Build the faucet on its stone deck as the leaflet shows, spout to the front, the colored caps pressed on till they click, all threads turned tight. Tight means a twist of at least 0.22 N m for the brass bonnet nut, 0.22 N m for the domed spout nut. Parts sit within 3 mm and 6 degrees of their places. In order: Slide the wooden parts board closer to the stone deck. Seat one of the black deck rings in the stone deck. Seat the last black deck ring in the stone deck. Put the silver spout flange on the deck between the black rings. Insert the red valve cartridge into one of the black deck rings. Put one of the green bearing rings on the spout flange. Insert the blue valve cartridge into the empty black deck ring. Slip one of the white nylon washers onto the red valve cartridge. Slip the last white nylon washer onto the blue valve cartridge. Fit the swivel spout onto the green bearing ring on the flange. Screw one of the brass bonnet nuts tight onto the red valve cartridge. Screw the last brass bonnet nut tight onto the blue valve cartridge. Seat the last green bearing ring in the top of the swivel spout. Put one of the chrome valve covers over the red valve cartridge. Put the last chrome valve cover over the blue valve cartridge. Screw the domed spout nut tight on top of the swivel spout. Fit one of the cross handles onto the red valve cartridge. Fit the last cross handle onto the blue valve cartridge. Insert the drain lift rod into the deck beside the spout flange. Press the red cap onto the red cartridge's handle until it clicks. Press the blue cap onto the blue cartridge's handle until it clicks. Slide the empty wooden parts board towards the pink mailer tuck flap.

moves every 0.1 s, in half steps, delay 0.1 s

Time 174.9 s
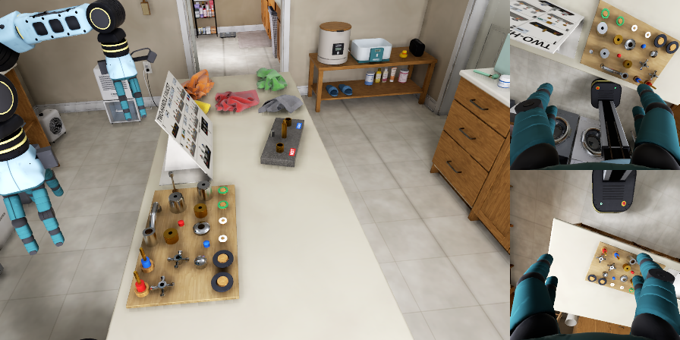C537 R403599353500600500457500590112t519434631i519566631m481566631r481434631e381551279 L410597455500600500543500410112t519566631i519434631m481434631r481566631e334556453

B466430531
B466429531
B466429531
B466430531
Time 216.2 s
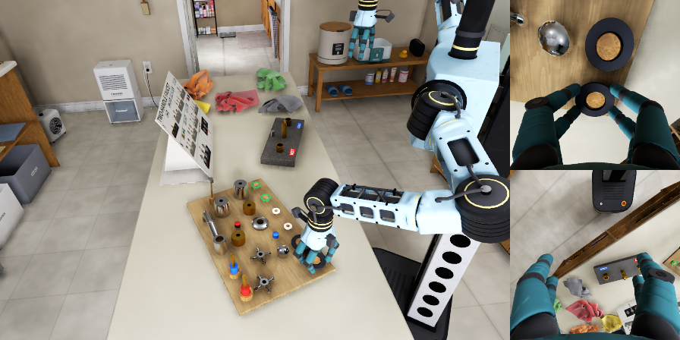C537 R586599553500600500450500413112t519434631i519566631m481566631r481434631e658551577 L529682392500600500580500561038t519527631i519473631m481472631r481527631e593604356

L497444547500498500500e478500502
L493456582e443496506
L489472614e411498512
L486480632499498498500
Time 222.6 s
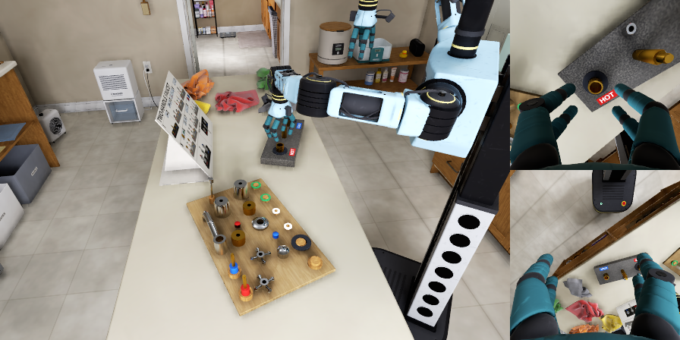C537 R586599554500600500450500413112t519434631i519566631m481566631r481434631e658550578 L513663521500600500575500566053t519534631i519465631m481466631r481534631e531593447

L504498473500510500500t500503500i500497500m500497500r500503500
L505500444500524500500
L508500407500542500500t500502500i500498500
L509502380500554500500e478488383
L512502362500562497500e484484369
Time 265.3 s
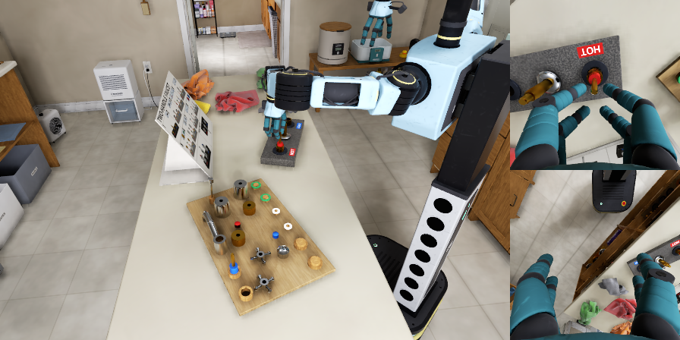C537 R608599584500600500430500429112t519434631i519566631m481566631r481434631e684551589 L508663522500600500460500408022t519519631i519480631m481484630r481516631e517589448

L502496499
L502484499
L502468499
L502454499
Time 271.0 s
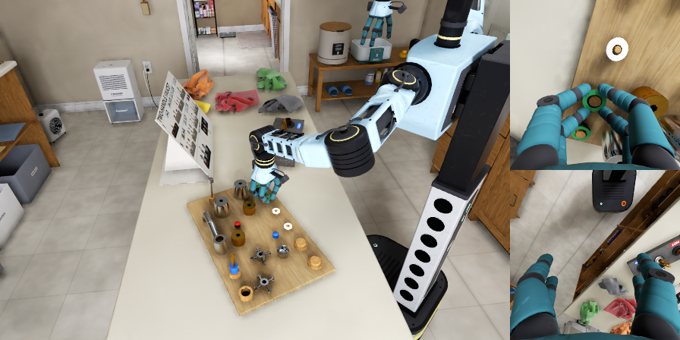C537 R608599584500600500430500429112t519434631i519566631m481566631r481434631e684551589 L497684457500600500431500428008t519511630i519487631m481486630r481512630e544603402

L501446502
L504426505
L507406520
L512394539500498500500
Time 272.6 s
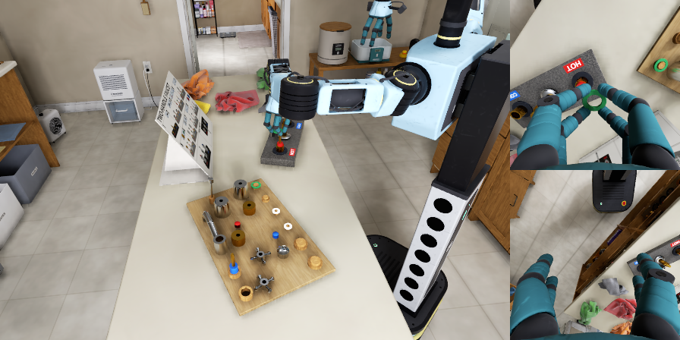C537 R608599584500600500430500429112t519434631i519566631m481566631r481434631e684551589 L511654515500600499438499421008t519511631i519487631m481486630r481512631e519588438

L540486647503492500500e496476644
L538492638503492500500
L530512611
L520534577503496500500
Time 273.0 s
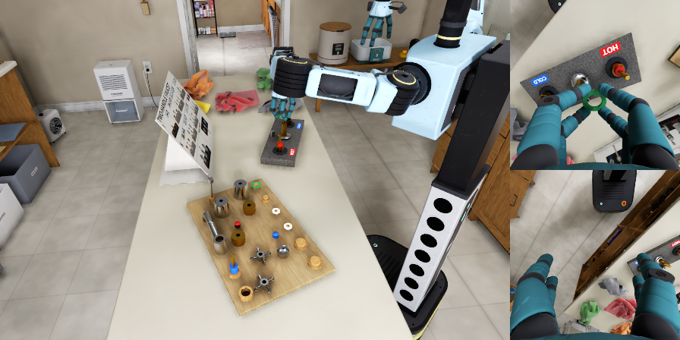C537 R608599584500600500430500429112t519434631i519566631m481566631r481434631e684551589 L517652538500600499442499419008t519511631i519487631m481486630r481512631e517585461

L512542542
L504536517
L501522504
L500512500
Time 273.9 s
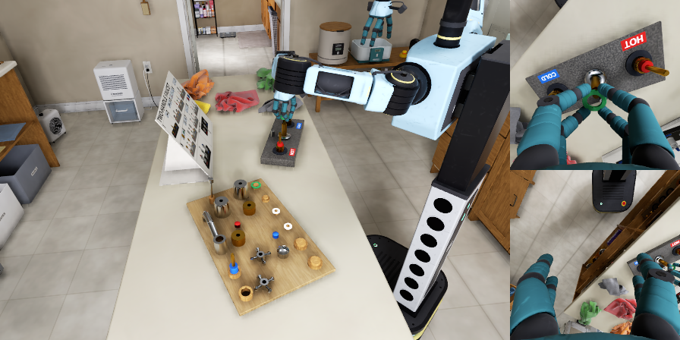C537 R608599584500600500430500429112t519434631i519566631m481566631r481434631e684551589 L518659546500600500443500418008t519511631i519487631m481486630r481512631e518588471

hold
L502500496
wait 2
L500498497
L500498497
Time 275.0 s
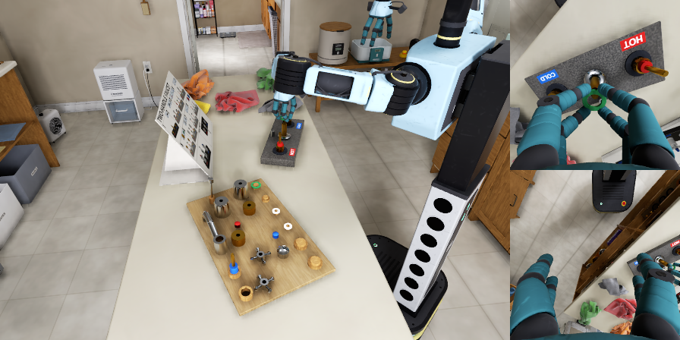C537 R608599584500600500430500429112t519434631i519566631m481566631r481434631e684551589 L518659546500600500443500418008t519511631i519487631m481486630r481512631e518588471

L502534496
L500542497t499496499i501506498m501506498r501493497
L502550499e501520510
L502556499i501506498m501506498r501493497e502520514
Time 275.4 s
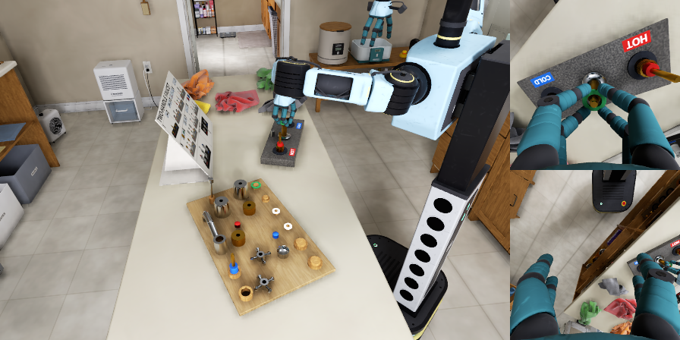C537 R608599584500600500430500429112t519434631i519566631m481566631r481434631e684551589 L518664545500600500443500418008t519511631i519487631m481486630r481512631e518590471

L502556499i501506498m501507498r501494498e502518512
L500550497i501506498m501507498r501494498
L500540497t499497499i501504498m501505498r501496498
L500526497t500499499i500501499m500502499r500498499
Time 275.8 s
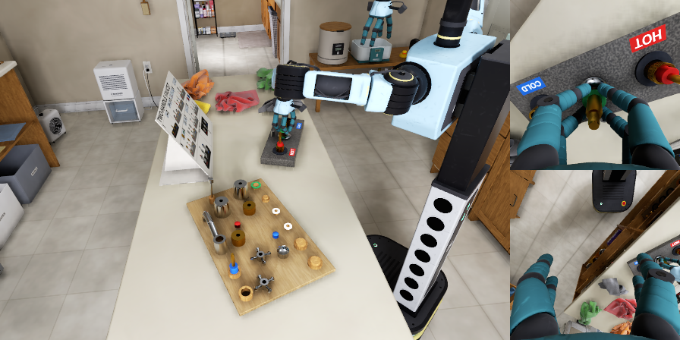C537 R608599584500600500430500429112t519434631i519566631m481566631r481434631e684551589 L518674545500600500443500418008t519511631i519487631m481486631r481512630e518593473

L502514499t500501500i500499500m500499500r500501500
Lt500503500i500497500m500497500r500503500
Lt500505500i500495500m500495500r500505500
Lt500512500i500491500m500491500r500510500
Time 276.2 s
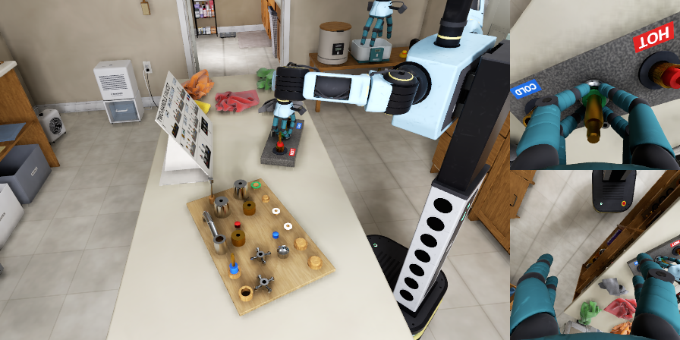C537 R608599584500600500430500429112t519434631i519566631m481566631r481434631e684550589 L518676545500600500443500418012t519513631i519485631m481483631r481514631e518594473

Lt500512500i500491500r500509500
Lt500510500i500496500m500497500r500505500
L502496496t500502500
L503480497t500498500m500502500
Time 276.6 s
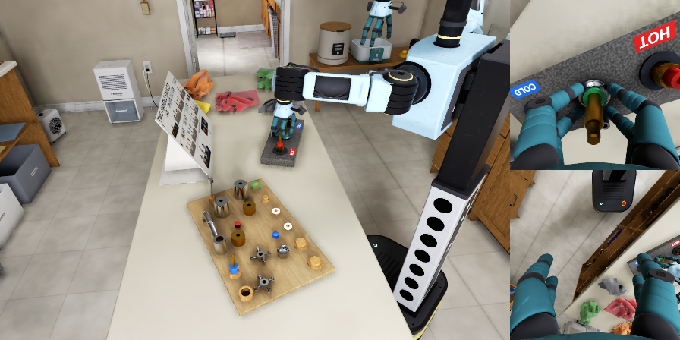C537 R608599584500600500430500429112t519434631i519566631m481566631r481434631e684551589 L518676545500600500443500418032t519525631i519477631m481476631r481522631e518595473

L502458499
L502426499m500501500
L500402500
L502398499
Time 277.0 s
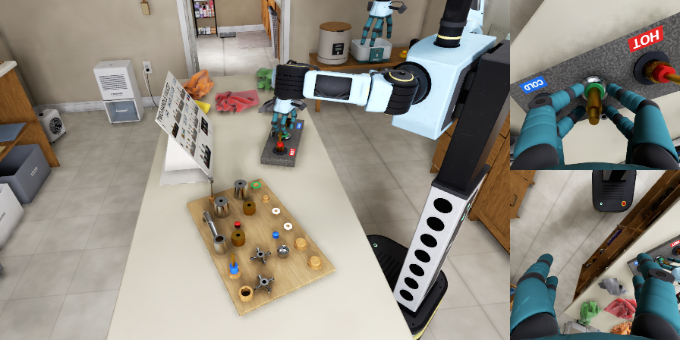C537 R608599584500600500430500429112t519434631i519566631m481566631r481434631e684551589 L518669545500600500443500418029t519522631i519477631m481478631r481522631e518593472

L502410499e502464490
L502440499e503472497
hold
L500488497
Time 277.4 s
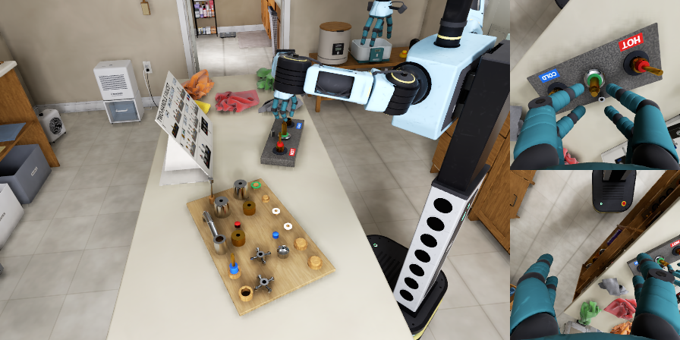C537 R608599584500600500430500429112t519434631i519566631m481566631r481434631e684551589 L518656545500600500443500418029t519522631i519477631m481478631r481522631e518587470

hold
hold
hold
L499494483i500502500m500502500r500499500
L492490465t500496499i500507498m500507498r500493498
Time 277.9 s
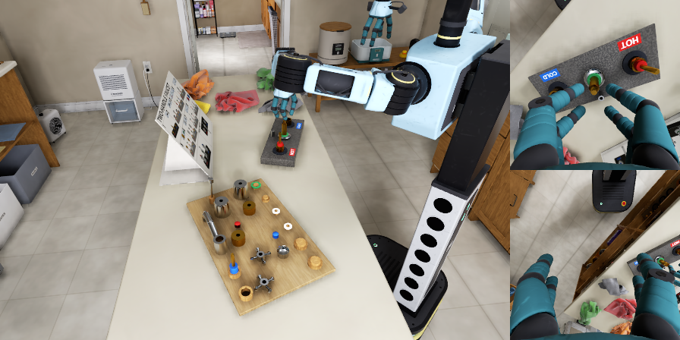C537 R608599584500600500430500429112t519434631i519566631m481566631r481434631e684550589 L518656545500600500443500418029t519522631i519477631m481478631r481522631e518586470

L479488429t499500500i500501500m500502500r500499500
L471492397500498500500t500496500i500505499m500506499r500495499
L463494372t500500501i500500501m500500501r500501501
L460496359t500497499i500505499m500505498r500495499e506510367
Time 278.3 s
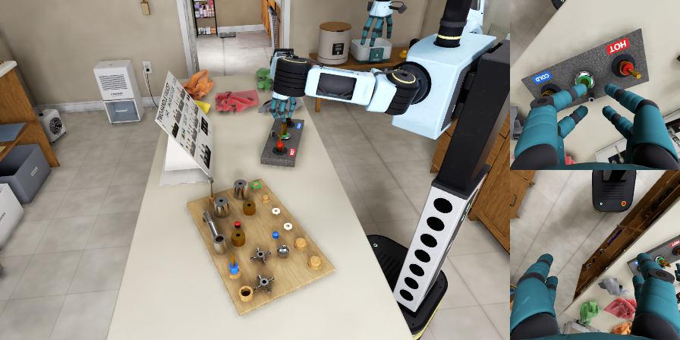C537 R608599585500600500430500429112t519434631i519566631m481566631r481434631e684551589 L516654537500600500443500418024t518521630i519481630m481482630r481519630e517586461

L457496353t500499500i500500501m500500501r500500501e518512362
L458496350t500500501i500499501m500498501r500501501
L458496350t500501501
L458496350499498498500
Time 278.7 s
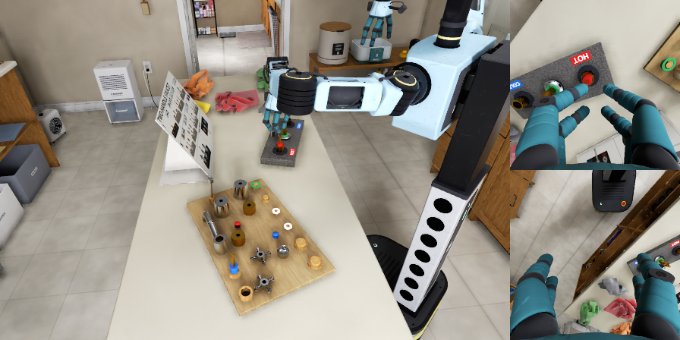C537 R608599584500600500430500429112t519434631i519566631m481566631r481434631e684551589 L509654514500600501444500417020t519519631i519483630m481484630r481517630e519588439

L458498350
L458498350m500499500
L458498350
L458496350
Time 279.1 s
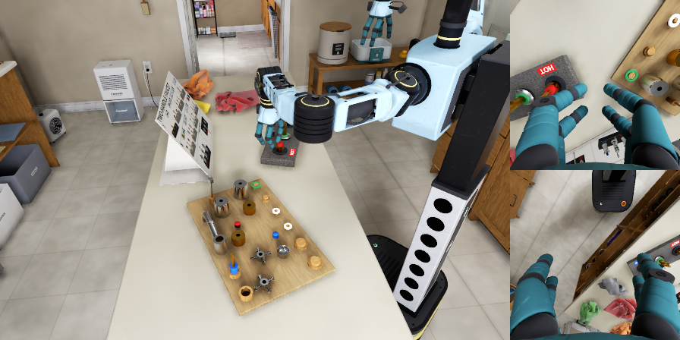C537 R608599584500600500430500429112t519434631i519566631m481566631r481434631e684551589 L502653491501600501444501417022t519519631i519482631m481482631r481519631e528594418

L458496350
L458496350497498503500
L456496349e569534445
L455496350e564530454
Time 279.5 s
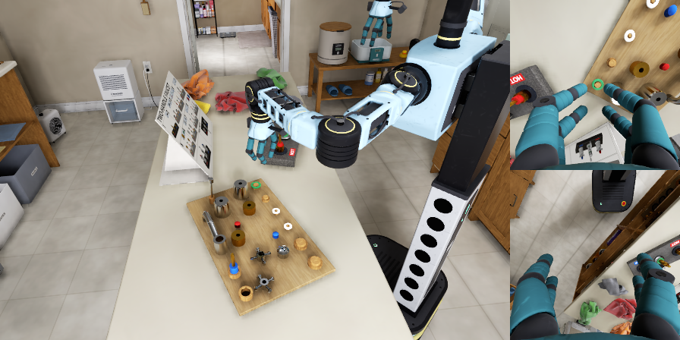C537 R608599584500600500430500429112t519434631i519566631m481566631r481434631e684551589 L496653471501600501444501417022t519519631i519482631m481481631r481519631e539601405

L456496349497498500500e553526466
L458496350e548524473
L458496350
L458496350
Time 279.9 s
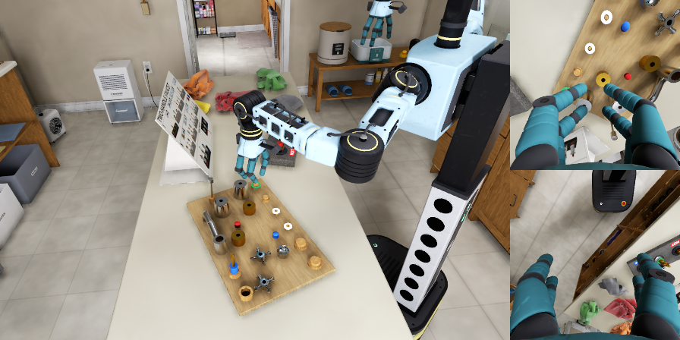C537 R608599584500600500430500429112t519434631i519566631m481566631r481434631e684551589 L488652444500600501445501416022t519519631i519482631m481481631r481519631e549605399

L458496350498498501500
L456496349e509500495
L456496349e500498500
L458496350e487494506
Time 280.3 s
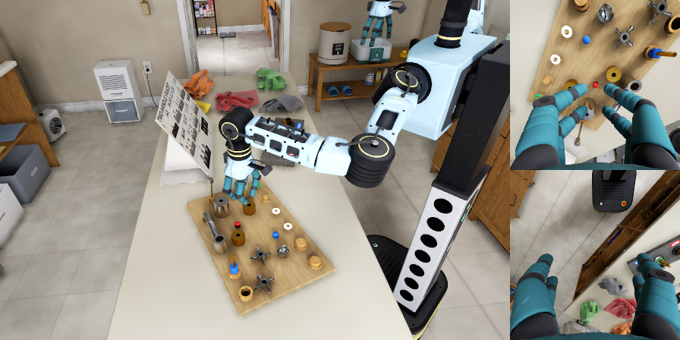C537 R608599584500600500430500429112t519434631i519566631m481566631r481434631e684551589 L481652421501600501446501416022t519519631i519482631m481481631r481519631e553606397

L459496354e473488512
L462500362496498501500
L470520389
L480540420
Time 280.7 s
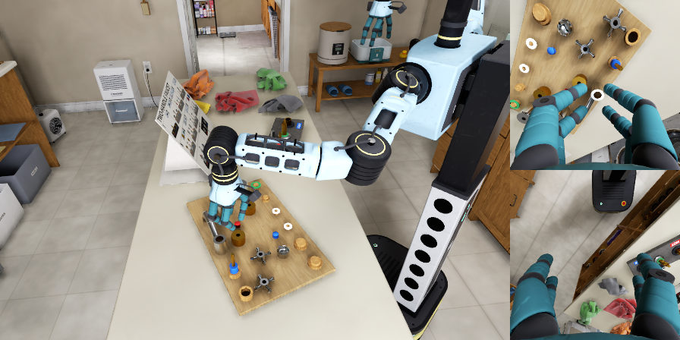C537 R608599584500600500430500429112t519434631i519566631m481566631r481434631e684551589 L475652401501600502446502416022t519519631i519482631m481481631r481519631e550605398

L488544455
L495534478
L499520493
hold
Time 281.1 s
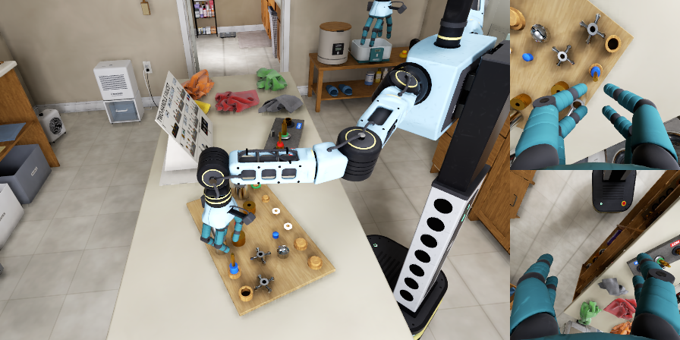C537 R608599584500600500430500429112t519434631i519566631m481566631r481434631e684551589 L471658388501600500447501415022t519519631i519482631m481481631r481519631e547604400

hold
hold
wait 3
L504498502
hold
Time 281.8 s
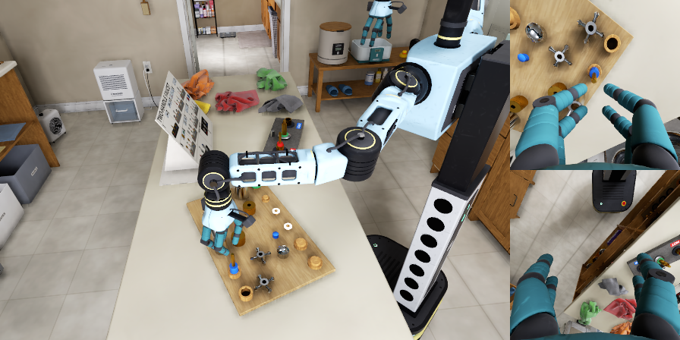C537 R608599584500600500430500429112t519434631i519566631m481566631r481434631e684551589 L471659388500600500447500415022t519519631i519482631m481481631r481519631e547604400

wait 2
L504522502
L505544503
L505556503
L504552502
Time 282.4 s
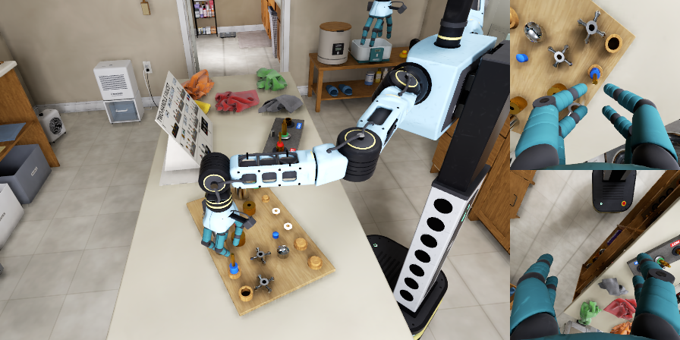C537 R608599584500600500430500429112t519434631i519566631m481566631r481434631e684551589 L471662388500600500447500415022t519519631i519482631m481481631r481519631e547604400

L503534500
hold
hold
Lt500495500i500505500m500505500r500495500
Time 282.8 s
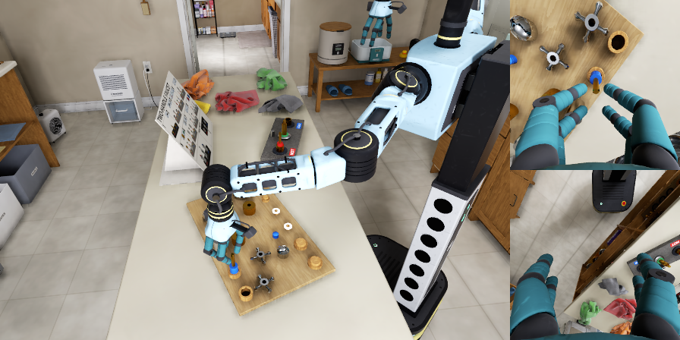C537 R608599584500600500430500429112t519434631i519566631m481566631r481434631e684551589 L471669389500600500447500415022t519519631i519482631m481481631r481519631e547605400

hold
Lt500495500i500505500m500505500r500495500
Lt500495500i500505500m500505500r500495500
Lt500495500i500505500m500505500r500495500
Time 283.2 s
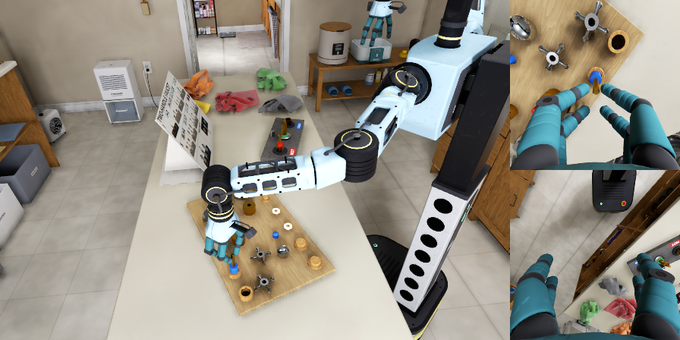C537 R608599584500600500430500429112t519434631i519566631m481566631r481434631e684551589 L471669389500600500447500415013t519515631i519486631m481485631r481515631e547605400

Lt500495500i500505500m500505500r500495500
Li500505500m500505500r500495500
Lt500500499i500500499m500505500r500495500
Li500500499m500505500r500495500
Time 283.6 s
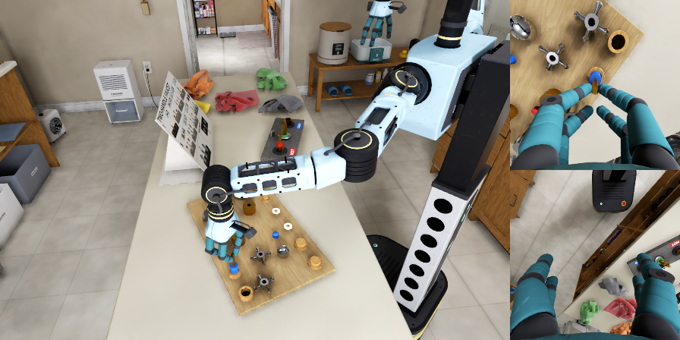C537 R608599584500600500430500429112t519434631i519566631m481566631r481434631e684551589 L471669389500600500447500415006t519511632i519489632m481491631r481509631e547605400

Lt500495498i500506497m500503498r500497498
Lt500492498i500511496m500507496r500493496
Lt500489497i500516494m500512494r500489494
L503494500m500511494
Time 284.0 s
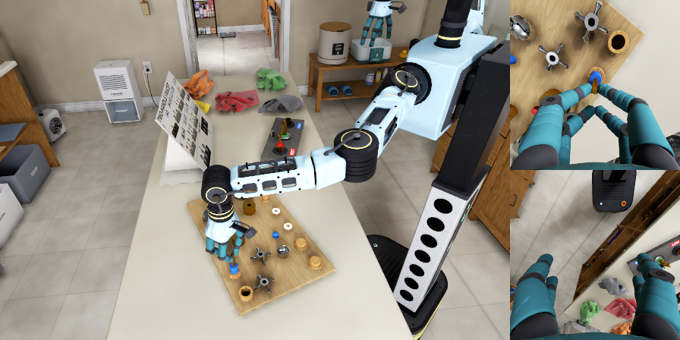C537 R608599584500600500430500429112t519434631i519566631m481566631r481434631e684551589 L471669389500600500447500415006t519510631i519489631m481493631r481507631e547605400

L503480500t500491496
L503462500
L503440500
L504424502
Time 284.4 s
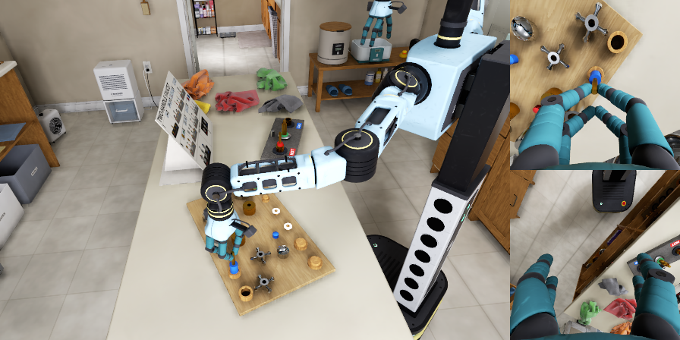C537 R608599584500600500430500429112t519434631i519566631m481566631r481434631e684551589 L471667389500600500447500415004t519509631i519489632m481494630r481506630e547605400

L504400505e500494500
L506384513
L512378537
L520388564
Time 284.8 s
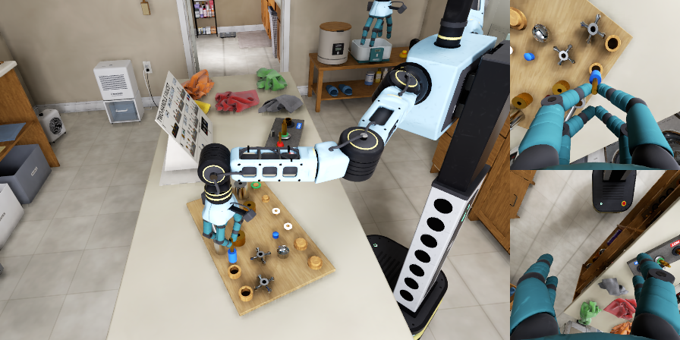C537 R608599584500600500430500429112t519434631i519566631m481566631r481434631e684551589 L471656389500600500447500415004t519509631i519489632m481494630r481506630e547604399

L530416598
L538444623
L543472639
L544486646
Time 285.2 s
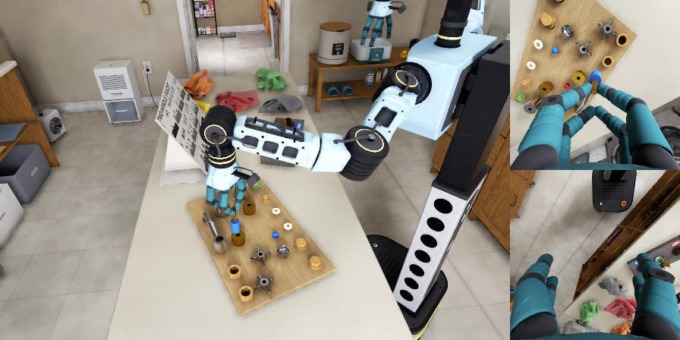C537 R608599584500600500430500429112t519434631i519566631m481566631r481434631e684550589 L475639402500600499447499415004t519509631i519489632m481494630r481506630e549603398

L545496650
L546498652
L546500652
L546500652
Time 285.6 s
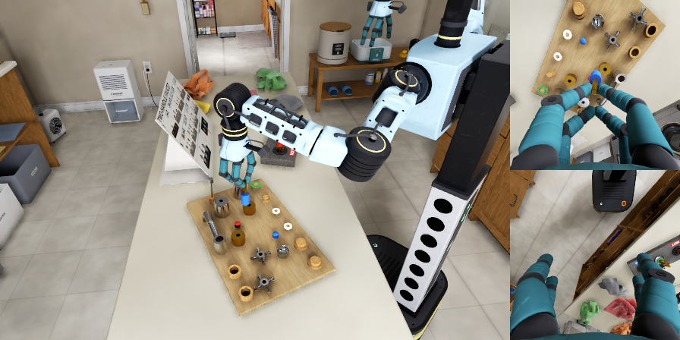C537 R608599584500600500430500429112t519434631i519566631m481566631r481434631e684550589 L481637425499600499447498415004t519509631i519489632m481494630r481506630e549603398

L545500653
L545500653
L546500652
L546500652
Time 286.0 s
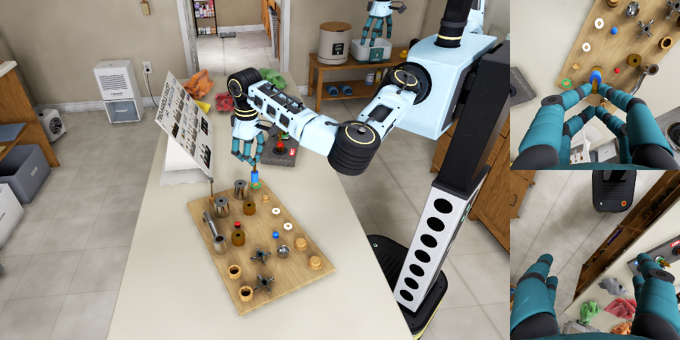C537 R608599584500600500430500429112t519434631i519566631m481566631r481434631e684550589 L487637448500600499447499415004t519509631i519489632m481494630r481506630e544600401

L546498652
L546498652
L546498652
L546500652
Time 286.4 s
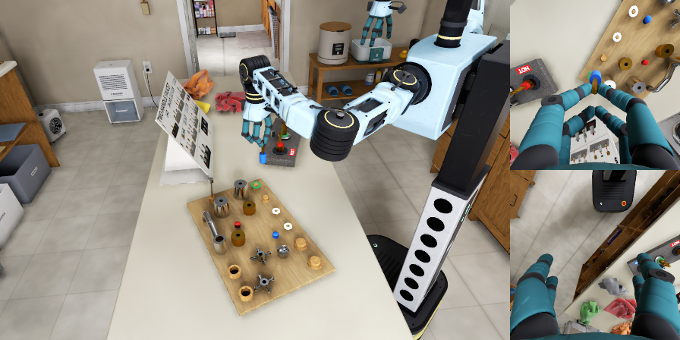C537 R608599584500600500430500429112t519434631i519566631m481566631r481434631e684550589 L493637472500600499447499415004t519509631i519489632m481494630r481506630e534596410

L546500652
L546500652e442464611
L545500653
L546498652503500500500
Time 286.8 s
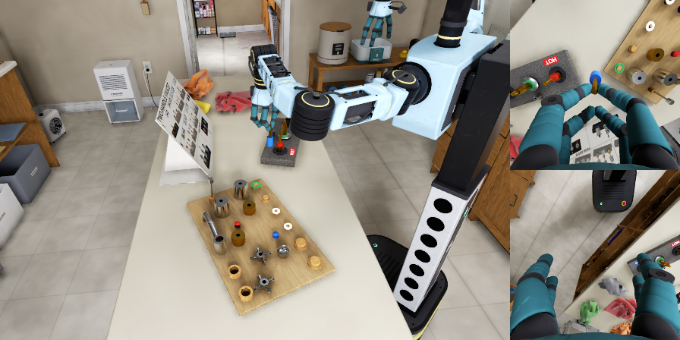C537 R608599584500600500430500429112t519434631i519566631m481566631r481434631e684550589 L499637493500600499447499415004t519509631i519489632m481494630r481506630e524592424

L545498650
L546500652
L546500652e486476642
L545500653
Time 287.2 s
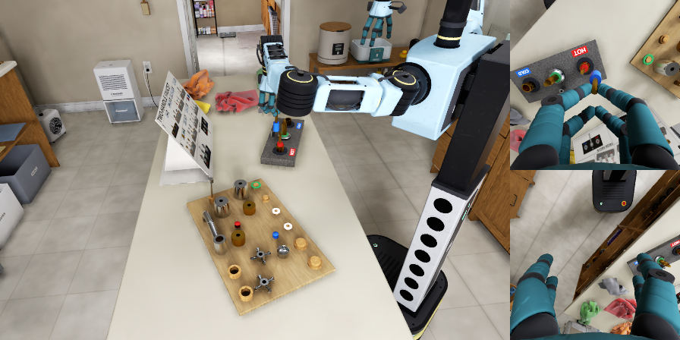C537 R608599584500600500430500429112t519434631i519566631m481566631r481434631e684551589 L505637516500600499447499415004t519509631i519489632m481494630r481506630e518587444

L546500652
L545500650
L545502650
L544506649
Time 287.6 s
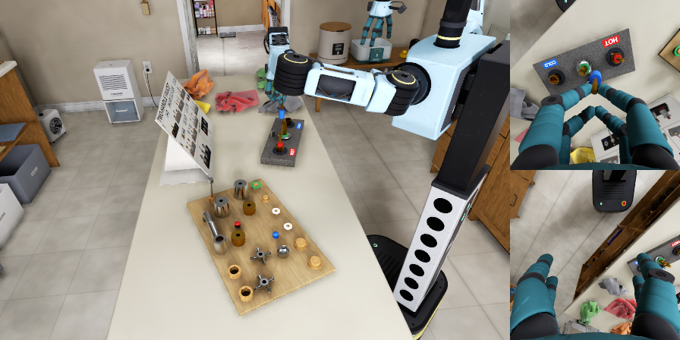C537 R608599584500600500430500429112t519434631i519566631m481566631r481434631e684551589 L512637543500600499447499415004t519509631i519489632m481494630r481506630e518584467

L542528640e556512638
L538552623
L528578589
L518588556
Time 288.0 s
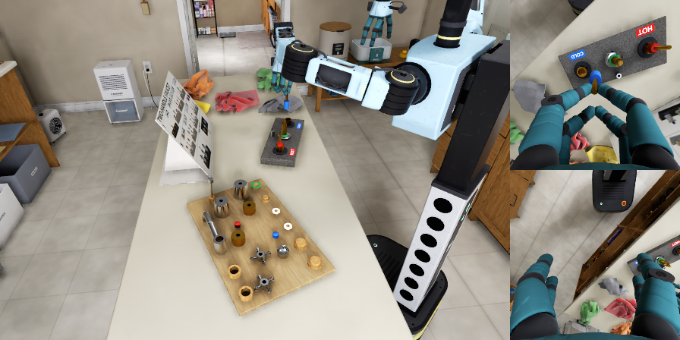C537 R608599585500600500430500429112t519434631i519566631m481566631r481434631e684551589 L517639563501600499447499415004t519509631i519489632m481494630r481506630e525586490

L509576526
L505554509
L501530502
hold
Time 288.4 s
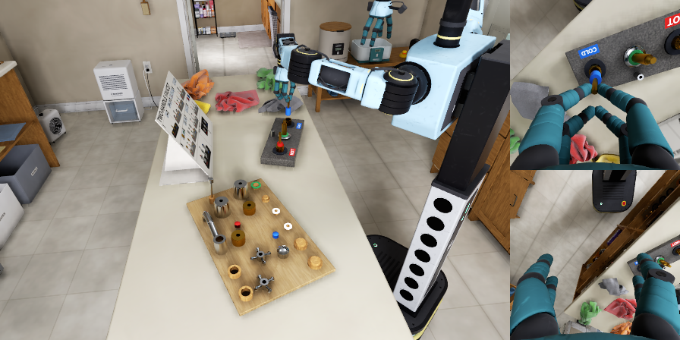C537 R608599585500600500430500429112t519434631i519566631m481566631r481434631e684551589 L520652573500600499447500415004t519509631i519489632m481494630r481506630e529592497

L500506497
hold
hold
hold
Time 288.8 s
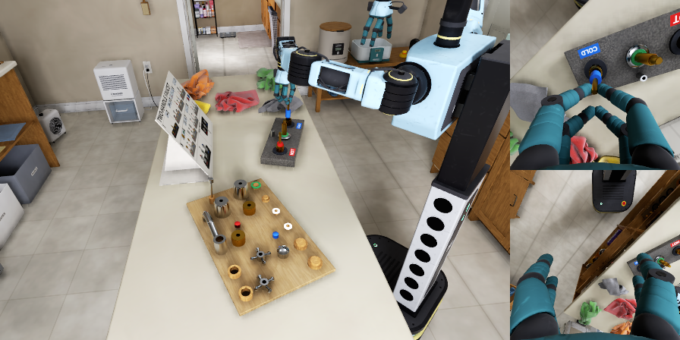C537 R608599585500600500430500429112t519434631i519566631m481566631r481434631e684551589 L520655573500600500447500415004t519509631i519489632m481494630r481506630e529593497

hold
hold
hold
L500498494
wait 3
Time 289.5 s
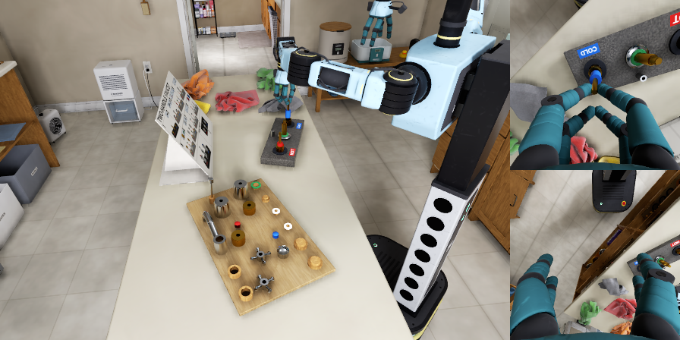C537 R608599585500600500430500429112t519434631i519566631m481566631r481434631e684551589 L520655573500600500447500415004t519509631i519489632m481494630r481506630e529593497

hold
L503506497
L503512497
L503518497
L503520497
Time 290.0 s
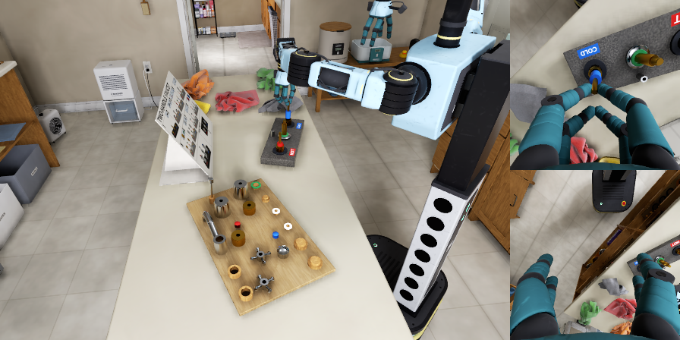C537 R608599585500600500430500429112t519434631i519566631m481566631r481434631e684551589 L520656573500600500447500415004t519509631i519489632m481494630r481506630e529593497

hold
hold
L500502497
hold
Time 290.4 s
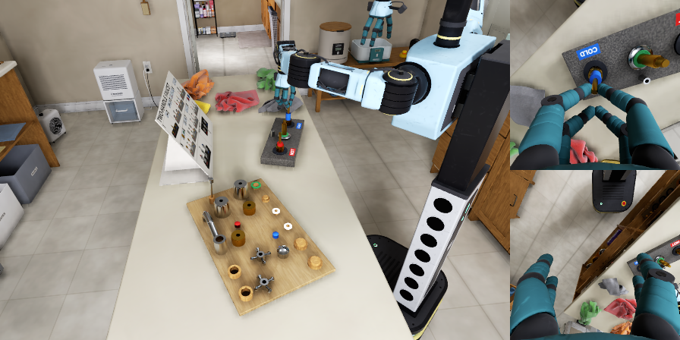C537 R608599585500600500430500429112t519434631i519566631m481566631r481434631e684551589 L521658573500600500447500415004t519509631i519489632m481494630r481506630e529594497

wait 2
L500510497
L502520496t500492497i500516493
L502526496
L502524496t500494498i500512495m500508497r500492497
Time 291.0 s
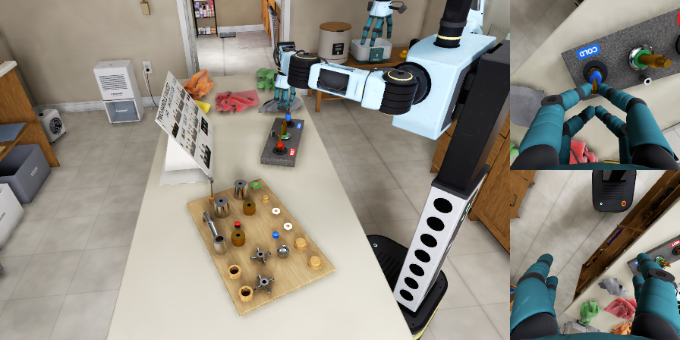C537 R608599585500600500430500429112t519434631i519566631m481566631r481434631e684551589 L520659573500600500447500415004t519509631i519490631m481494630r481506630e529595497

L500516497t500498499i500504499m500503499r500497499
Lt500501500i500498500m500499500r500501500
Lt500503500i500496500m500497500r500503500
Lt500504500i500495500m500495500r500505500
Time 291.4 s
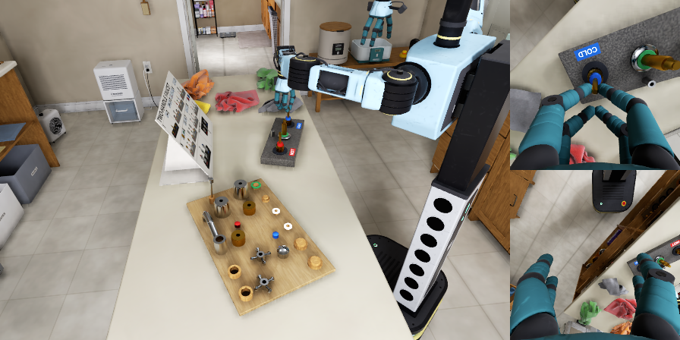C537 R608599585500600500430500429112t519434631i519566631m481566631r481434631e684551589 L520663573500600500447500415006t519511632i519489632m481493630r481507631e529597497

Lt500508499i500492499m500491500r500509500
Lt500506499i500495499m500491500r500509500
Lt500503500
hold
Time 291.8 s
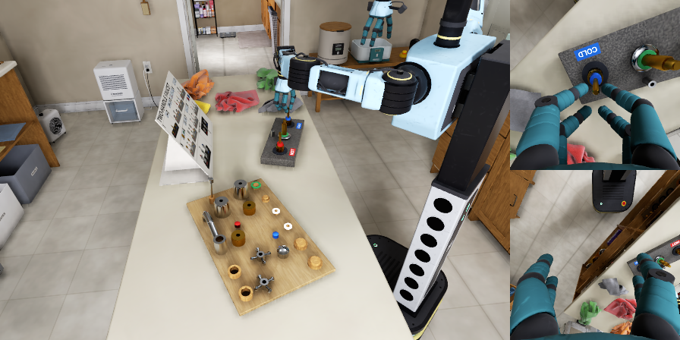C537 R608599585500600500430500429112t519434631i519566631m481566631r481434631e684551589 L520663573500600500447500415017t519516631i519483631m481487630r481513631e529597497

hold
L500496497m500499501
L500484497
L500468497e502482499
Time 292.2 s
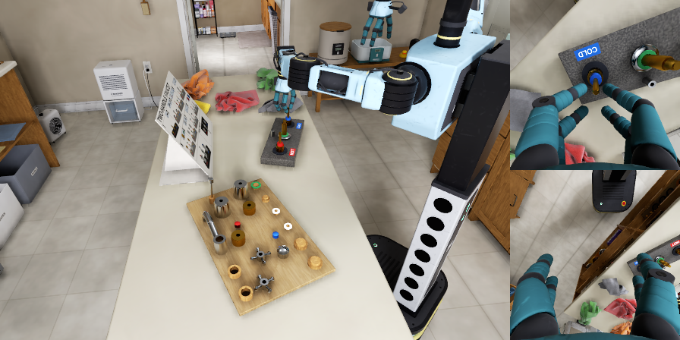C537 R608599585500600500430500429112t519434631i519566631m481566631r481434631e684551589 L520663573500600500447500415020t519518631i519481631m481482631r481518631e529597497

L503454497e501474502
L503448497
L503460497
L500476497
